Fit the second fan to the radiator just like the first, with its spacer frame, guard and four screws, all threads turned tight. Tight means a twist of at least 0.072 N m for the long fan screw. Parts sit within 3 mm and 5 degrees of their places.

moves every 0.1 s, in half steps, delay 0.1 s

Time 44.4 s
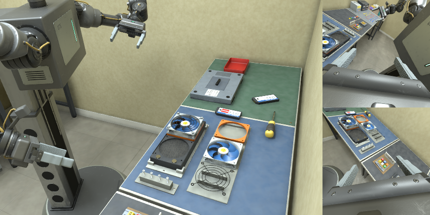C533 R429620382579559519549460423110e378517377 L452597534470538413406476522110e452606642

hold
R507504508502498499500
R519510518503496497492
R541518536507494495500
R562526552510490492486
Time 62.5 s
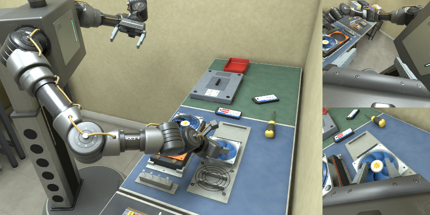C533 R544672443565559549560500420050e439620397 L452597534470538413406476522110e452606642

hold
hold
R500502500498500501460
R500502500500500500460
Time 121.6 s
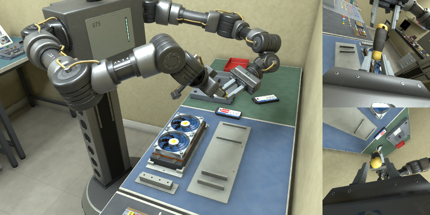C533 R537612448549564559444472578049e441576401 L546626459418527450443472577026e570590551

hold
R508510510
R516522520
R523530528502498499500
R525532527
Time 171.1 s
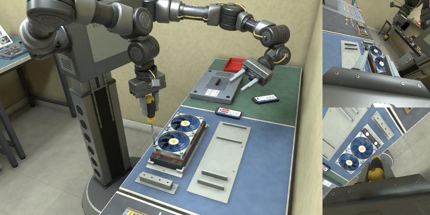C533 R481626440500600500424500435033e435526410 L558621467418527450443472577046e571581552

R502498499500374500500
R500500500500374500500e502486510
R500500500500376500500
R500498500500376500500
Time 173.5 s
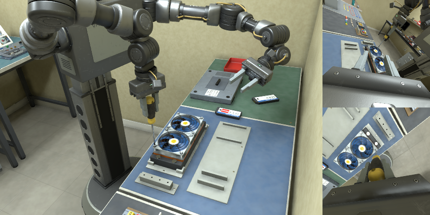C533 R481627440500600500414500449033e436527410 L558621467418527450443472577046e571581552

R501504502500630500500e502514493
R501504502502628499500
R500504500502626499500
R500504500502628499500e501514491
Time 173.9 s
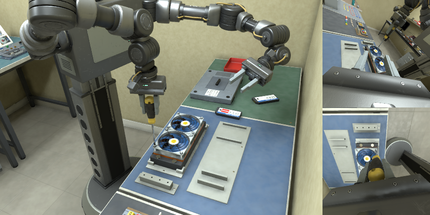C533 R481627440500600500405500532033e436529409 L558621467418527450443472577046e571581552

R500504500502630499500
R501504502500630500500
R501504502500628500500e502516493
R500504500502620499500
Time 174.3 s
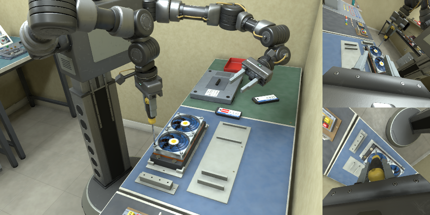C533 R481627440500600500463500593033e436532407 L558621467418527450443472577046e571581552

R500504500501578497500
R500504500502536499500
hold
hold
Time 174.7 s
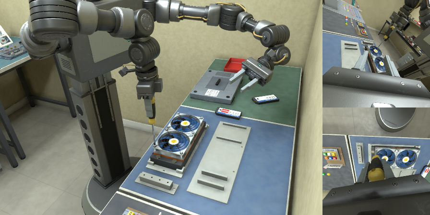C533 R481627440500600500519500598033e436534406 L558621467418527450443472577046e571581552

hold
R498498501500502500500
R498494501499496498500
R498492501500454500500e495486504
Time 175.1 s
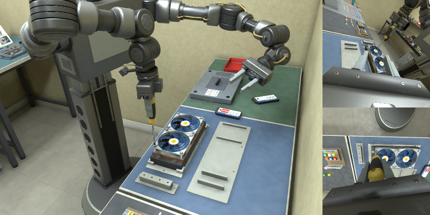C533 R482627440500600500519500598033e436534406 L558622467418527450443472577046e571581552

R498494501500408500500e498484507
R498498501500382500500
R500498500500376500500
R499500498498376501500e499486509
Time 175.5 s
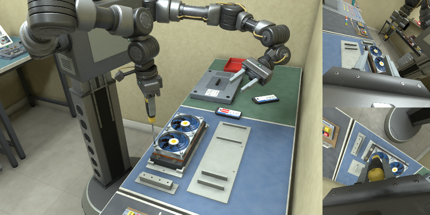C533 R481626441500600500459500591033e436531407 L558621467418527450443472577046e571581552

R499500498498374501500
R498500501500372500500
R500498500500374500500e498486507
R499498498500374500500
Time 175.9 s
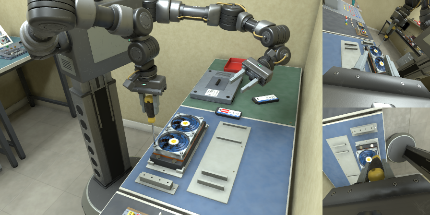C533 R481626440500600500404500527033e435529408 L558621467418527450443472577046e571581552

R499498498498374501500
R500500500498372501500e501486508
R500500500500374500500
R500500500500374500500
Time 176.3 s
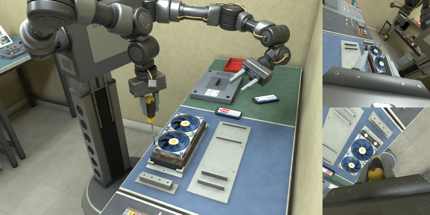C533 R481626440500600500417500444033e435527410 L558621467418527450443472577046e571581552

R500498500500374500500e502486510
R502498499500374500500
R502498499500374500500
R500500500500376500500e502488512
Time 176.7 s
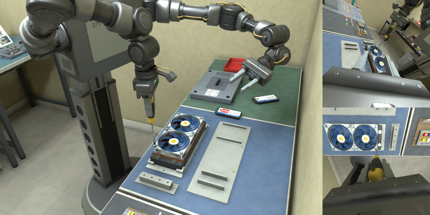C533 R481626440500600500490500401033e436524412 L558621467418527450443472577046e571581552

R500500500498372501500
R500500500498372501500
R501498502500374500500e502488512
R500498500500374500500
